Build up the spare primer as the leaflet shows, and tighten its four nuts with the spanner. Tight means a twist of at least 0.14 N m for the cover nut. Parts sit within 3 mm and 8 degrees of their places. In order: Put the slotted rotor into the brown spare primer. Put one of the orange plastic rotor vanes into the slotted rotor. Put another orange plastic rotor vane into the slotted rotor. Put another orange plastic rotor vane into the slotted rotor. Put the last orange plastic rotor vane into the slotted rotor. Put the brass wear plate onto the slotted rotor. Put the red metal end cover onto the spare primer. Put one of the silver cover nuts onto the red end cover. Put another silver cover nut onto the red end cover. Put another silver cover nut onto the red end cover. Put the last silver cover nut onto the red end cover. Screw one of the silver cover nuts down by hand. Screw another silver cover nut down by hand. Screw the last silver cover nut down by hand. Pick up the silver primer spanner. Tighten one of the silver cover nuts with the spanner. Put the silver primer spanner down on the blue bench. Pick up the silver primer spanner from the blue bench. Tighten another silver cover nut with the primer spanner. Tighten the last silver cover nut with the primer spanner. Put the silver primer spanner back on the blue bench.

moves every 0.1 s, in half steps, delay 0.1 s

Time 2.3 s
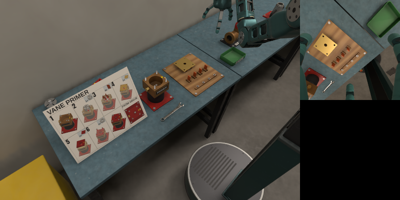C552 R591664519500600506577504437148t500416653i573542653m427542653e608640448

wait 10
R499500499503494497500t500506500i495497500m505497500
R496502496504486493500t500512500i490494500m510494500
R491504494505478489500i490494500m510494500
R490506493508472486500t500509500i491495500m509495500
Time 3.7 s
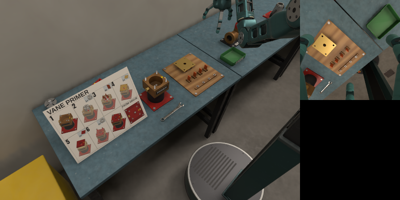C552 R590665519503600508581502442135t500424653i565538653m435538653e607641447

R490506490508468486500t500506500i491495500m509495500
R490506490510468484500t500505500i491495500m509495500
R489506492511468486500t500505500i491495500m509495500
R487508493511468486500t500507500i491495500m509495500
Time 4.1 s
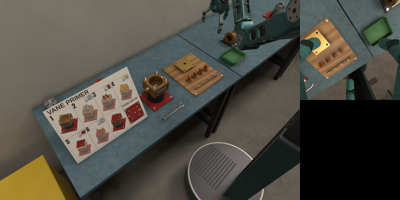C552 R588666517511598517593496463113t500433653i555532653m445532653e605643444

R486508492510468484500t500508500i490495500m509495500
R486510492510466484500t500508500i490494500m510494500
R487508490510466484500t500508500i490494500m510494500
R486508489511468486500t500508500i490494500m510494500
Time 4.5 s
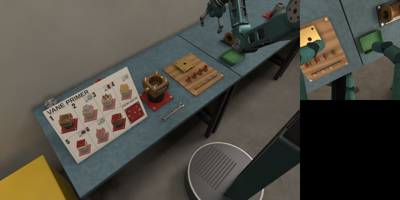C552 R585668516516595528598487486090t500442653i544525653m456526653e603645441

R486510489511468486500t500508500i490494500m510494500
R484510490510468484500t500508500i489494500m511494500
R483510489508468486500t500511500i489494500m511494500
R481510488508466486500t500512500i494496500m510494500
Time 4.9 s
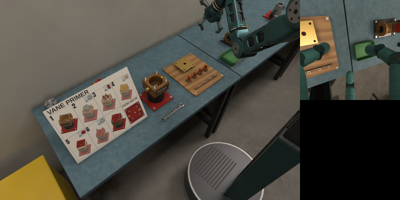C552 R582669514519590540597476509066t500452653i532519653m468519653e601648437

R481512485510466484500t500512500i495497500m505497500
R481512485511468486500t500513500i496498500m503498500
R481512485511468486500t500503499i494497498m505497498
R480512483510468484500t500509496i485492494m514492494
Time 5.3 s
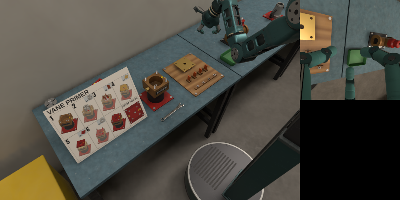C552 R578672511517584552587463532043t500468653i525514653m475514653e599651432

R481512482510468484500t500504500i499500500m500500499
R480510481508466486500t500507499i495497499m504498499
R478512479508466486500t500497502i507504503m493504503
R478512479510468484500t500499500i503501500m498501501
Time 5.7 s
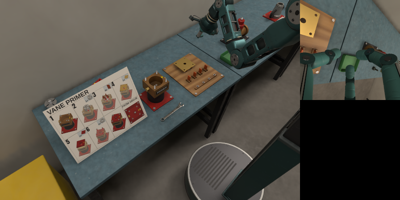C552 R574674508512579561574452547032t500473652i519511651m480511651e599653426

R480512478510468484500t500499501i505503502m495503502
R478510476510466487500i503502501
R477510475508466486500
R478510473510468484500
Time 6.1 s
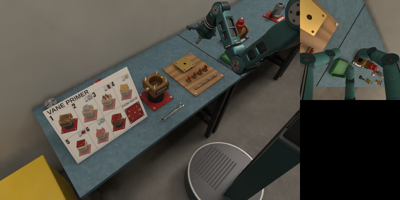C552 R569676503504573568555441560040t500471652i524514653m476514653e598656420

R478510473510468484500
R478510473510468484500
R477508472510468484500
R478508471510468484500
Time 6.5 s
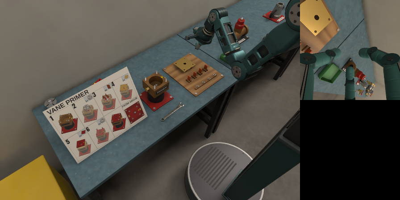C552 R564678497495568574531431565040t500471652i524514653m475514653e599658414

R477506472510466484500
R476506471508466486500
R477504469507468484500
R477504469508468483500
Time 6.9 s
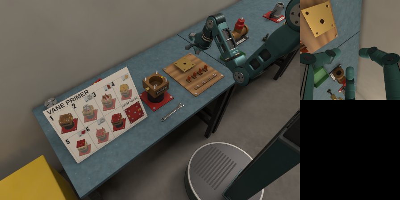C552 R558680491484564575506424565040t500471652i524514653m475514653e600660408

R476504471510468484500
R477504469510468484500
R477500469510468484500
R475500468510466484500
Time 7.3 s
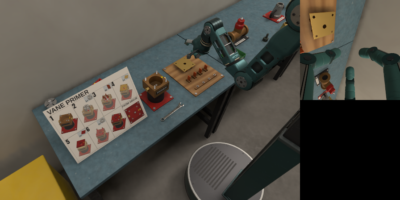C552 R553680484473561575482421558040t500472652i524514653m475514653e601661404

R474500469510466484500
R474498469510468484500
R474498469511468486500
R471498469511468486500
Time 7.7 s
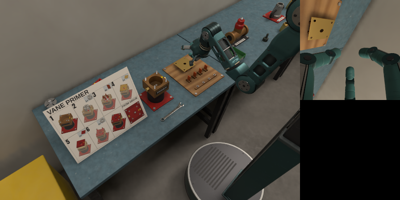C552 R547680477462559571459420545040t500472652i524514653m475514653e602662400

R471496469510468484500
R473494468510468484500
R473494468511468486500
R470492468511466486500
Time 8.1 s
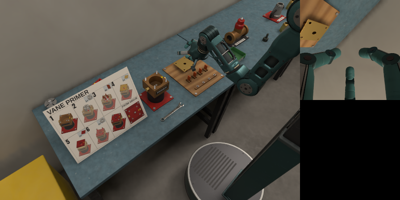C552 R541679470452559565442423526040t500472652i524514653m475514653e602662398

R468492467511466486500
R468490467511468486500
R468490467511468486500
R467488465511468486500
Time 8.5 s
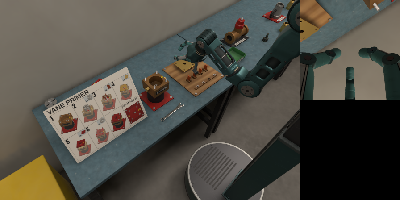C552 R534677463443559557430429504040t500472652i524514653m475514653e601662397

R466488464513468487500
R466486464513468487500
R464486462513466487500
R463484461513466487500
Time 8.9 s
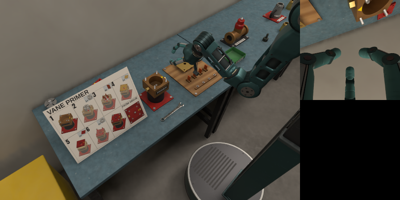C552 R526674454437561548425438480040t500472652i524514653m475514653e599662396

R464482460513468487500
R463482458513468487500
R461480457514466488500
R461478454514466488500
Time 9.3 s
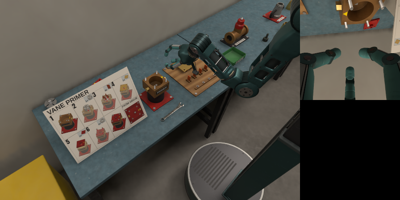C552 R518671445432563538427448455040t500472652i524514653m475514653e595661396

R461476451514468488500
R460476450514468488500
R460476447515466490500
R460472444515466490500
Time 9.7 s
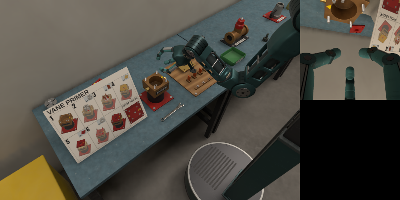C552 R509666434430566528437460433040t500472652i524514653m475514653e590660394

R461470440515468490500
R461466437515468490500
R462464433514466491500
R464464431515466493500
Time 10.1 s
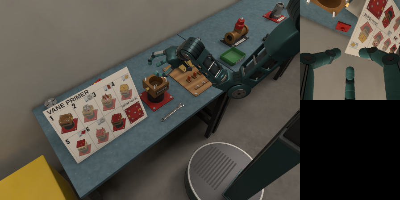C552 R500658418429569517456475414040t500472652i524514653m475514653e582657391

R466462431515468493500
R471464435514472494500
R478472448510478496500
R487480465506484497500
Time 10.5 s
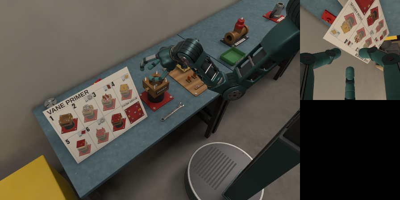C552 R494651406430571510472486405040t500472652i524514653m475514653e575654386

R494490483
hold
R500500500
hold
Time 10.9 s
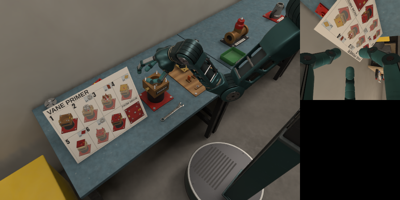C552 R492649402430571508477488404040t500472652i524514653m475514653e574654386

hold
B500500505
B500500514
B499500525
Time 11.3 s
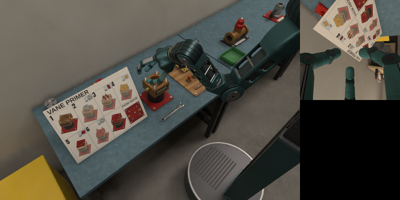C552 R492649400430571506479487403040t500472652i524514653m475514653e574654385

R499500499 B499500535
B499500544
B499500552
R500500497 B499500559
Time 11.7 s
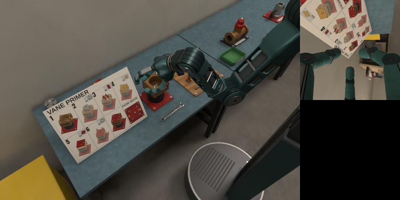C552 R490649383430571497491487401040t500472652i524514653m475514653e573654378

R500500497500498500500 B498500566
B498500571
B498500575
B499500578
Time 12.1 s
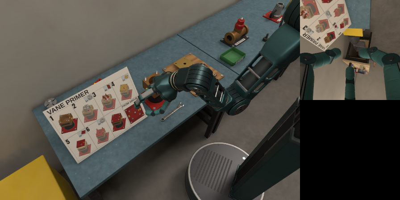C552 R492649353432571482512487402040t500472652i524514653m475514653e574654366

B498500581
B498500581
B498500580
B498500578
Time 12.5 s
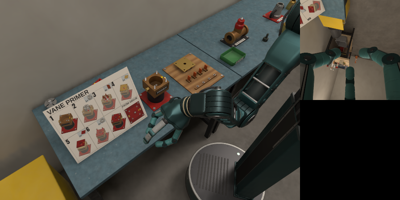C552 R502649321438571466536487407040t500472652i524514653m475514653e579654354

B498500575
B498500570
B499500565
B499500558
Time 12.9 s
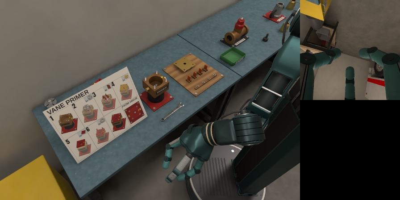C552 R517649296447571454555487417040t500472652i524514653m475514653e585654344

B499500550
R498498502 B499500541
B499500532
R500500502 B499500522
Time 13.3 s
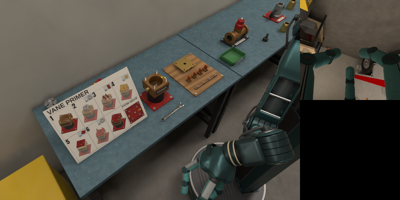C552 R528649282453571448565487425040t500472652i524514653m475514653e589654338

R500500502 B499500512
R497500504 B502500504
B509500500
R498500500500502500500 B520500499
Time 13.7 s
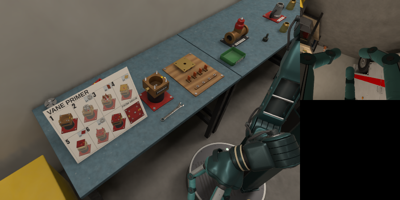C552 R530649280454571446567488427040t500472652i524514653m475514653e589654338

R494502499 B531500499
B540500499
B549500499
B556500500
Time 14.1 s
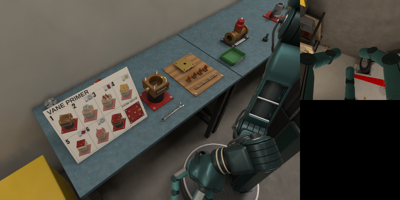C552 R513649278454571447566488426040t500472652i524514653m475514653e573654335

B562500500
B565500500
B567500500
B567500500
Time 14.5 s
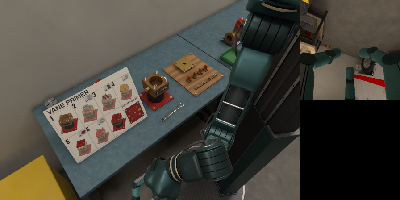C552 R485649273454571447566487426040t500472652i524514653m475514653e545654331

B566500500
B562500500
B556500500
B549500500
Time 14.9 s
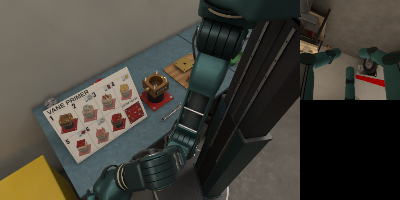C552 R455650269454571447566487426040t500472652i524514653m475514653e519654326

B541500501
B532500501
B521500500
B510500500
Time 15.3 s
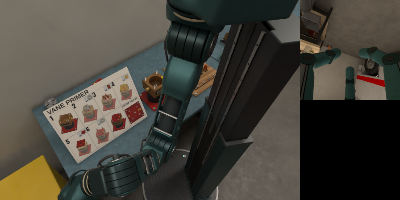C552 R443650266454571447566487426040t500472652i524514653m475514653e504654324

B503500497
B502500490
B505500479
B509500469
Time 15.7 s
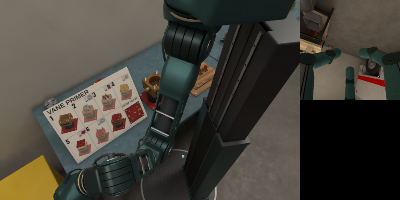C552 R441649269452571448564488424040t500472652i524514653m475514653e502654325

R490504501 B513500460
B515499452
B517499444
B519499438
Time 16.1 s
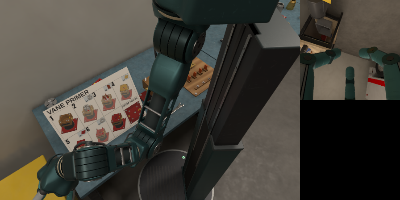C552 R421650284446571456552487416040t500472652i524514653m475514653e491654330

B520499432
R500500502 B522498427
R496500502 B523498423
B524498421
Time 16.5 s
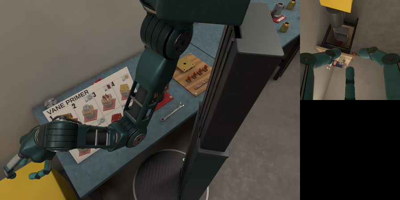C552 R399649311437571468533488406040t500472652i524514653m475514653e476654342

R498500502 B524498420
B525498419
B524498420
B524498422
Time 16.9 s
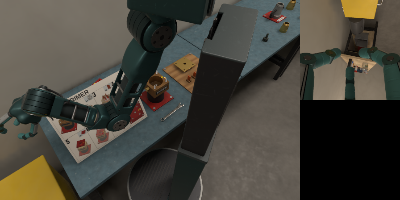C552 R380649347431571484509487401040t500472652i524514653m475514653e463654358

B522498426
B521498430
B520498436
B518499443
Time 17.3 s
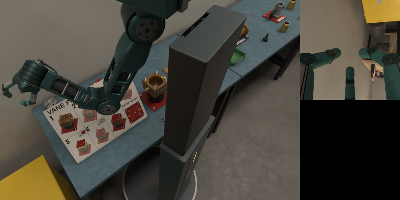C552 R372649382430571499488487402040t500472652i524514653m475514653e455654374

B515499450
B513499457
R502498496 B511499465
B507499475
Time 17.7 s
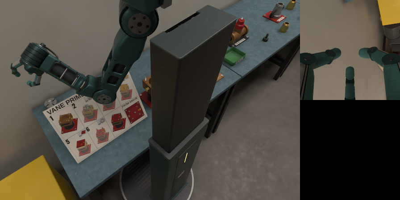C552 R371649404430571509475487404040t500472652i524514653m475514653e452654385

B504499484
R501500496
hold
hold
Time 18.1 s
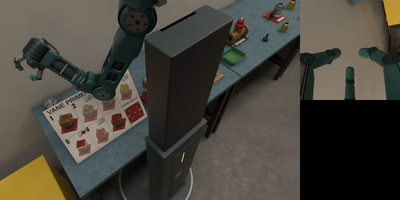C552 R371649408430571511472487405040t500472652i524514653m475514653e451654387

hold
hold
hold
R500504500 B500500500
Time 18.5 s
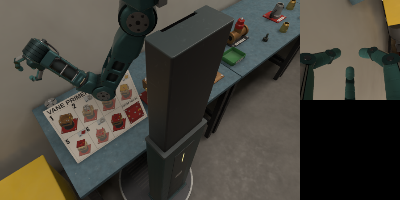C552 R371649408431571511472487405040t500472652i524514653m475514653e451654387

R500518500e500518500
R500534500e500536500
R500546500e503544500
R500548500e506544500
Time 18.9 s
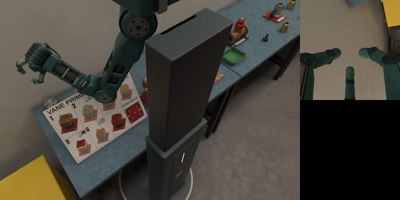C552 R371656408430571511472487405040t500472652i524514653m475514653e452660387

R500546500e503542500
R500534500e496540499
R500516500e492526501
hold
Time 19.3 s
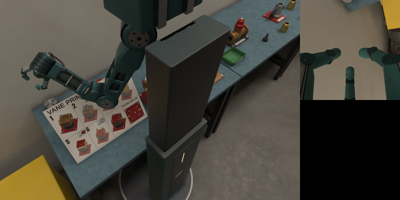C552 R371664408430571511472487405040t500472652i524514653m475514653e452668387

R500500500
hold
hold
R496490504500498494500
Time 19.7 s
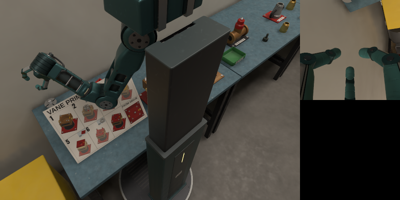C552 R371663408430571511472487405040t500472652i524514653m475514653e451668387

R491486510499498489500
R483518519499496480500
R478558528498494475500
R474580533500494473500
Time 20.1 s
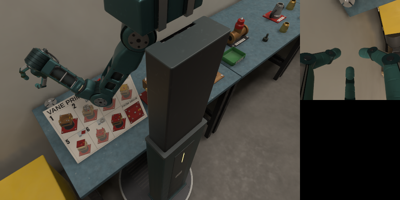C552 R367670412443581508474491404040t500472652i524514653m475514653e446665390

R472586534501494472500
R474586533500494470500
R472586531500494470500
R472588531502494470500
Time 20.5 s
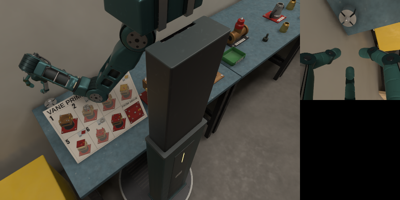C552 R362687419459591506477496403040t500472652i524514653m475514653e441662393

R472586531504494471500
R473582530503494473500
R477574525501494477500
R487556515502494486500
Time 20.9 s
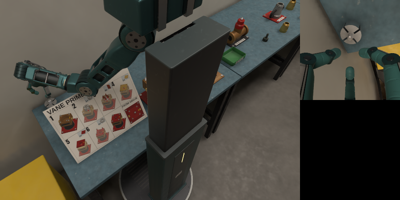C552 R357705425479598506481502402040t500472652i524514653m475514653e431654396

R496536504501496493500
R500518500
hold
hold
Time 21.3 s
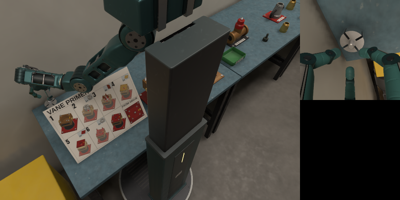C552 R357710426482598506483503401040t500472652i524514653m475514653e429652397

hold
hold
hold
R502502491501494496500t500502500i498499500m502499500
